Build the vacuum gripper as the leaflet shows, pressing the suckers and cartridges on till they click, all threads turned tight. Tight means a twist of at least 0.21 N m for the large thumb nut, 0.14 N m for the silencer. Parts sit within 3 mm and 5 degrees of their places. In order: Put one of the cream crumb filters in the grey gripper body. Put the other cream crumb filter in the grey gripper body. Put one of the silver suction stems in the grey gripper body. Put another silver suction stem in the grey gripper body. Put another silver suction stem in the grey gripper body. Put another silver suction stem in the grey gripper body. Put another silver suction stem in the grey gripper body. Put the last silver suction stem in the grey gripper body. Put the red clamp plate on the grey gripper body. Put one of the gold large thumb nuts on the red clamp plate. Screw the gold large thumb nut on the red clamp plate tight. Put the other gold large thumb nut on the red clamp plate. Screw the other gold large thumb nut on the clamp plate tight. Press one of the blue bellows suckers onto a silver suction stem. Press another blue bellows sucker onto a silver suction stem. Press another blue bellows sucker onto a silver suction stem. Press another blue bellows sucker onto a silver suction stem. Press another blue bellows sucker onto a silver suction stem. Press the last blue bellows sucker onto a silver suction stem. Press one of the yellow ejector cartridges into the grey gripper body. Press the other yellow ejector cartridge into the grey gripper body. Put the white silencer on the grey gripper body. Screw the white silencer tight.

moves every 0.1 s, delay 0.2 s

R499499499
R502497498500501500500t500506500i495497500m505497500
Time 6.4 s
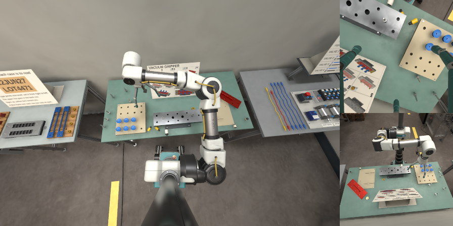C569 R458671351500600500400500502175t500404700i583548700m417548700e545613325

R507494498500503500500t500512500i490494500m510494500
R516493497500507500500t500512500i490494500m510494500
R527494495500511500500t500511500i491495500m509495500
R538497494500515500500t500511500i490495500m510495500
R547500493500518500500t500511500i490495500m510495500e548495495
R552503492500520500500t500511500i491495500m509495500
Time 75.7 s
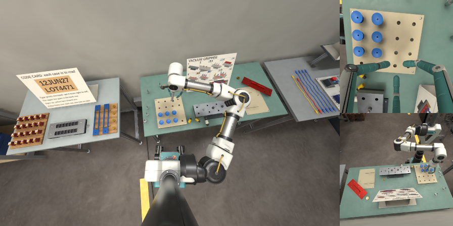C569 R506695358500600500529500596035t500476700i521512700m480512700e591636323

R433513475500512500500
R434515476500512500500
R434516476500512501500
R435518476500512501500
R436520476500511501500
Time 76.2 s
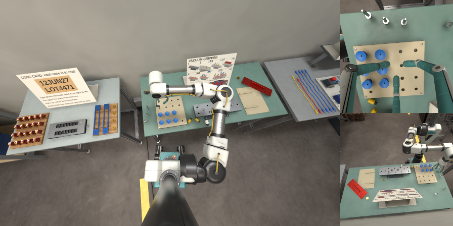C569 R479701349500600500544500590035t500476700i521512700m480512700e571636330

R440522477500510500500e447508504
R447523480500509500500e453506501
R460522485501507500500e465507500
R474519490501505501500
R486513494
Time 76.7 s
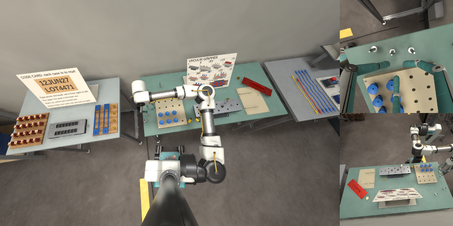C569 R456710341501600499557500582035t500476700i521512700m480512700e549639333

hold
hold
R499500498500500500500
hold
hold
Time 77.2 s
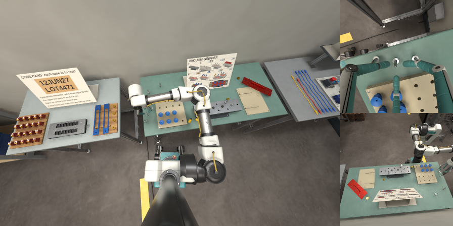C569 R451714339500600500560500580035t500476700i521512700m480512700e543641333

R499499499
R499500499
R499505499
R500512498
R500523498
R500531498
R500535498
R499533498
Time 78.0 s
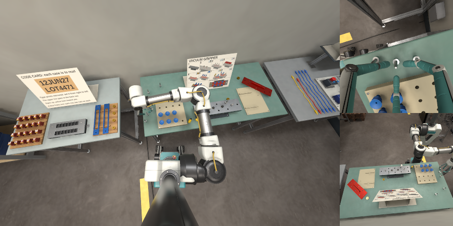C569 R452718339500600500560500580035t500476700i521512700m480512700e543643333

R499527498
R499519498
R500511499
hold
hold
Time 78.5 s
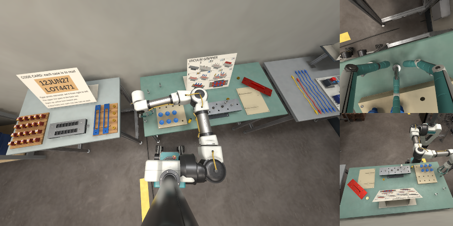C569 R452730338500600500560500580035t500476700i521512700m480512700e543650333

R499500499t500503500i497498500m503498500
Rt500505500i495497500m505497500
Rt500505500
Rt500505500i495497500m505497500
Rt500502499i497499499m502499499
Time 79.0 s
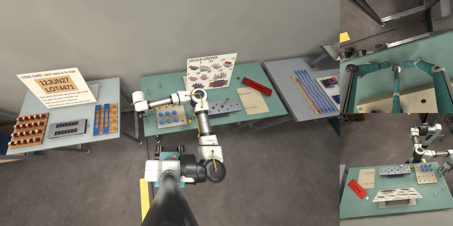C569 R452732338500600500560500580029t500479700i519511700m482511700e543651333

Rt500506498i492495497m508495497
Rt500501500i498499500m502499500
Rt500505499i494496498m506497498
Rt500509498i489494497m510494497
Rt500511497i487492495m513492495
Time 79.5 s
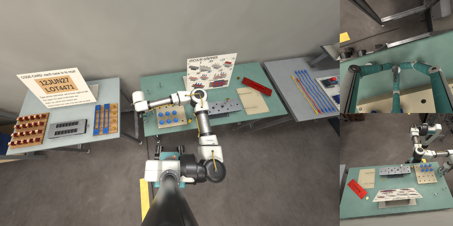C569 R452732338500600500560500580017t500484699i513507699m487507699e543651333

Ri487493495
Rt500509497
hold
hold
R499490499
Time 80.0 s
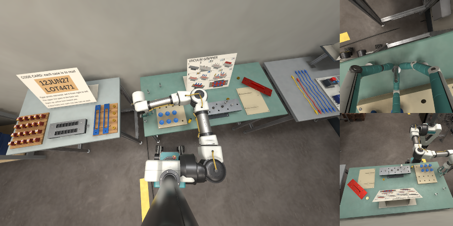C569 R452732338500600500560500580015t500486699i512507699m488507699e543651333

R501480499
R510467500
R522459500500499500500e524476500
R539455501
R552458501500498500500
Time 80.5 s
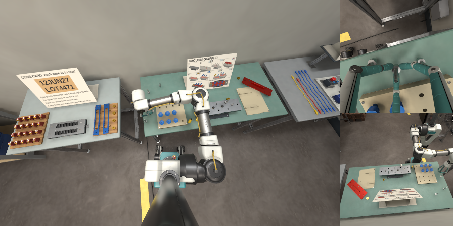C569 R454725338500600500560500580015t500486699i512507699m488507699e544649333

R562463502
R567469502500498499500
R570474502499498499500
R571477501499497499500e567489482
R572480502
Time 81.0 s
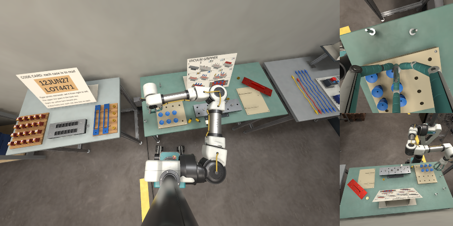C569 R475710339499600501558500581015t500486699i512507699m488507699e565640332

R572483502500498499500
R573485502500498499500
R572486502500497499500
R573487502
R573489501499497499500
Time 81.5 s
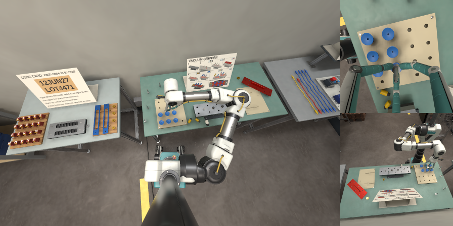C569 R505703341499600500555500583015t500486699i512507699m488507699e592637323

R573490502
R574492502500498499500e553504453
R574493502500498499500
R574494501500497499500
R574495501
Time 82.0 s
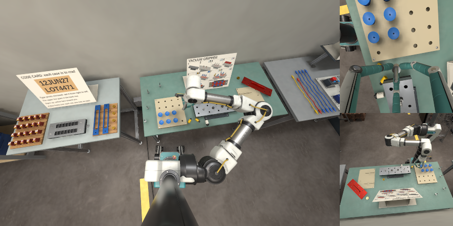C569 R534699342499600500552500585015t500486699i512507699m488507699e615639307

R573496502500497499500
R574497502
R574498502500498499500
R574499502500498499500m513493495
R574500502500498499500
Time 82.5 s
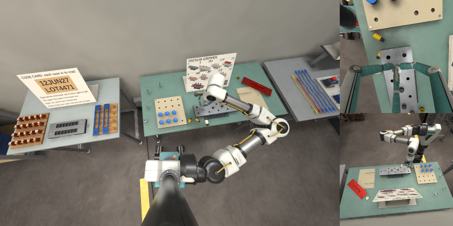C569 R564698344499600500549500587015t500486699i512507699m488507699e632642287

R573502502500497499500
R574505501e516505460
R574507502500497499500e512506464
R572510502e510506468
R567515502500498499500
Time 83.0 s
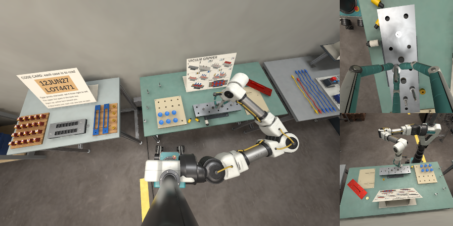C569 R594699345499600500546501589015t500486699i512507699m488507699e640646269

R560520501500498499500
R545522500
R528521500
R513514499
R504507499
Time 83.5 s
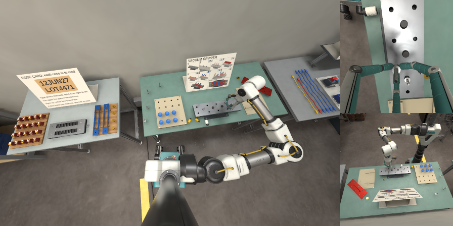C569 R619707346499600499544501590015t500486699i512507699m488507699e643649259

R501501499501500499500
hold
hold
hold
R498504499
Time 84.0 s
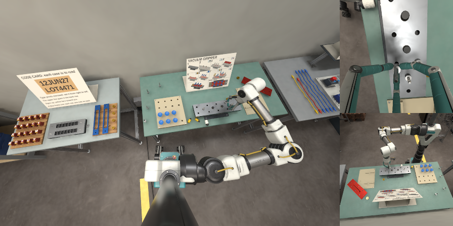C569 R621710346500600500543500590015t500486699i512507699m488507699e643650257

R499509500499500500500
R499512500
R499511500
R499511500
R499512499
R499509499
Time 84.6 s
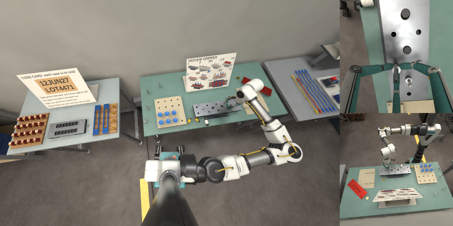C569 R621713346500600499543501590015t500486699i512507699m488507699e643650258

hold
hold
hold
Rt500507498i490495497m510495497
Rt500502499i497498499m503498499
Rt500499500i501500500m499500500
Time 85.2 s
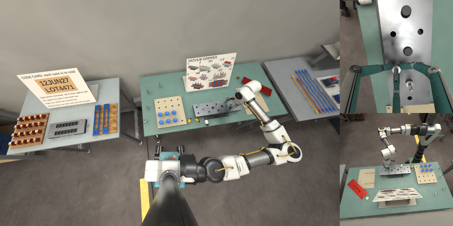C569 R621717346500600499543501590015t500486699i512507699m488507699e643651258

Ri501500500m499500500
Rt500498500i502501500m499501500
Rt500498500m498501500
Rt500494500i505503500m495503500
Ri505503500
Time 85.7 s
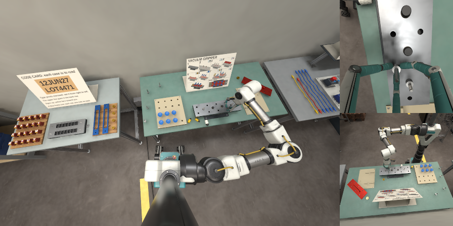C569 R621717346500600499543501590019t500484699i514508699m486508699e643651258

Rt500496500m496502500
Ri502501500
R499497499
R499490499t500499500
R498482499
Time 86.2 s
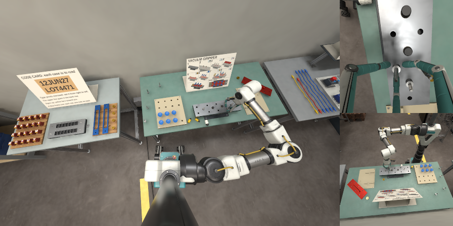C569 R621717346500600499543501590031t500478699i519511699m481511699e643651258

R497476502
R494474507
R482476515
R468479521t500499500i501501500m499501500
R451482524500501500500e489492537
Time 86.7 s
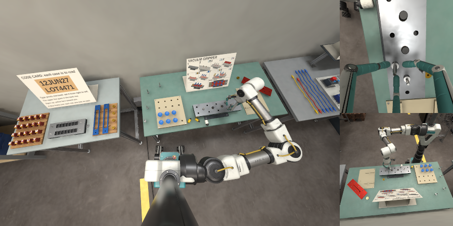C569 R621710348500600499544501590032t500477699i519511699m481511699e643650259

R440485524e486490540
R432488520
R428491517500501500500
R426493514
R426495512500502501500
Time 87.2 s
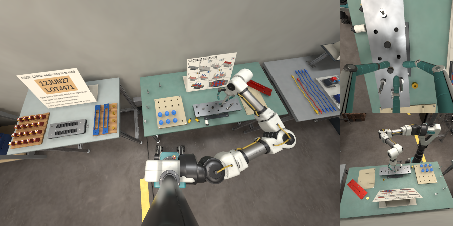C569 R600704357500600499544501590034t500476699i520512699m480512699e638647273

R426496511e476495541
R425497509e474494540
R425497508501501500500e471494541
R425497507501501500500e469495540
R425498506e466496540
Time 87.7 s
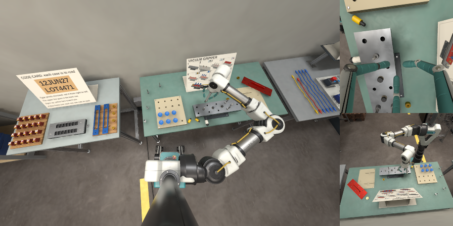C569 R571702362500600499546501589034t500476699i520512699m480512699e629644291

R425499505500501500500e463495539
R425500504500502501500e460496538
R425501503e457496537
R425502502
R425502502501501500500
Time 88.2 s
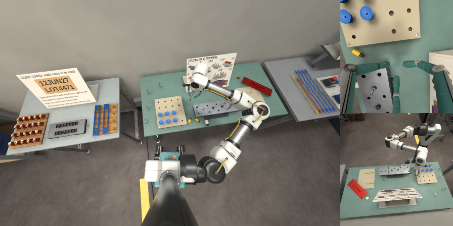C569 R541702365500600499548501588034t500476699i520512699m480512699e614642308

R425502501501501500500
R425502500
R425503499500501500500e446498526
R425503498500502501500
R425504497
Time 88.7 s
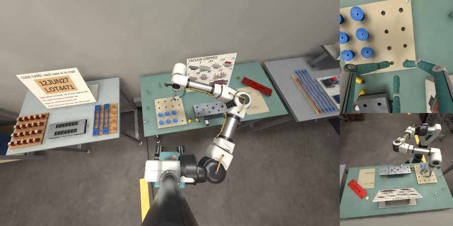C569 R512703365500600499549501587034t500476699i520512699m480512699e594640322

R425505496
R425507494501501500500
R425508493e438502511
R426509490501502500500e436502508
R428511487e439502504
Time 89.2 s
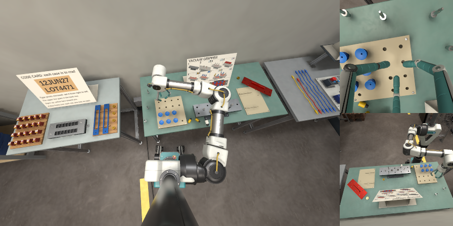C569 R482706365500600499551501586034t500476699i520512699m480512699e569640331

R433513482e445506501
R441515479
R458515477
R475514479501501501500
R489509485
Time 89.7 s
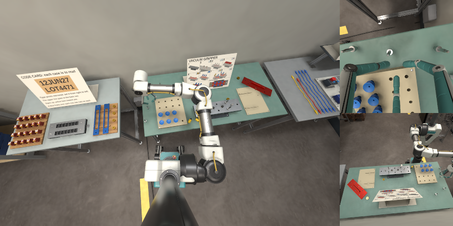C569 R456712359501600499552501585034t500476699i520512699m480512699e545642333

hold
hold
R499500498
hold
hold
hold
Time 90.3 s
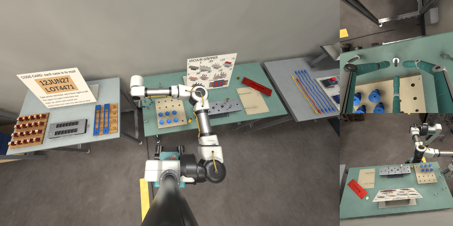C569 R452715355500600500553500585034t500476699i520512699m480512699e541644333

R499505499
R499512499
R499523498
R498531498
R498534498
R499533498
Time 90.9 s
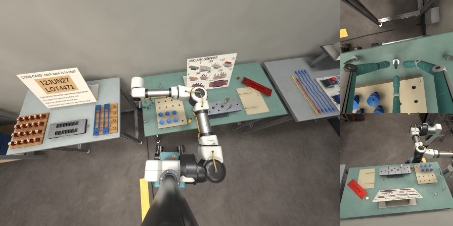C569 R452720355500600500553500585034t500476699i520512699m480512699e541646333

R499526499
R499519499
R499511499
hold
hold
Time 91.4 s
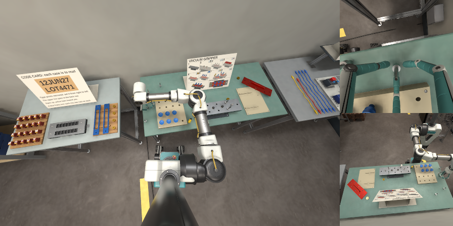C569 R451731354500600500553500585034t500476699i520512699m480512699e541653333

Rt500502500i498498500m502499500
Rt500507500i496497500m504497500
Rt500509500
Rt500504500i496498500m504497500
Rt500503500i496498500m504498500
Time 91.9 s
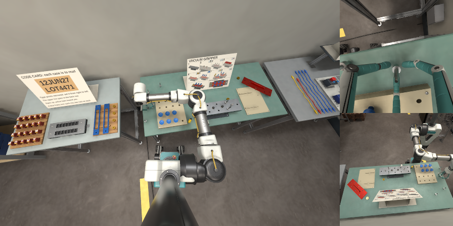C569 R451732354500600500553500585027t500481699i518510699m482510699e541654333

Rt500499500i499500500m501500500
Rt500505499i495497498m505497498
Rt500501500i498499500m501499500
Rt500502499i497498499m503498499
Rt500505498i492495497m508495497
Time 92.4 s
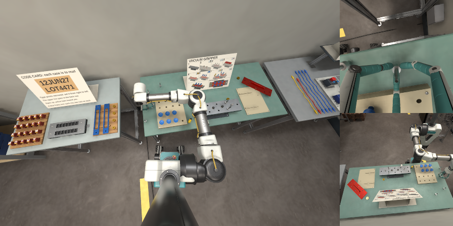C569 R451732354500600500553500585018t500485699i513508699m487508699e541654333

Rt500510497i487492495m514492495
Rm513493495
hold
Rm511493496
hold
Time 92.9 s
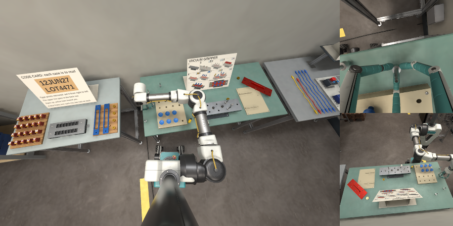C569 R451732354500600500553500585015t500486698i512507699m488507698e541654333

hold
R500491499e501492500
R503483499
R513476500500499499500
R527475499500498499500
